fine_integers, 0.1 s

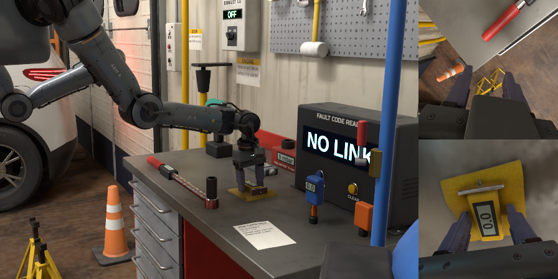R 573 -432 25, 8 -4 -100, -88 46 -9, 58. L 545 67 216, 37 6 -93, -92 -16 -37, 50. Base. Camera -638 -1143 493, 79 57 -22, 59 -81 0
57315,-43212,2545,-16103,26454,-1202,5781,54530,6671,21589,-21688,18252,-3580,5049,0,0,0

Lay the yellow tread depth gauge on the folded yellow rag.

57309,-43258,6337,-16098,26446,-1226,5781,54529,6664,21592,-21687,18252,-3577,5049,-1,1,4
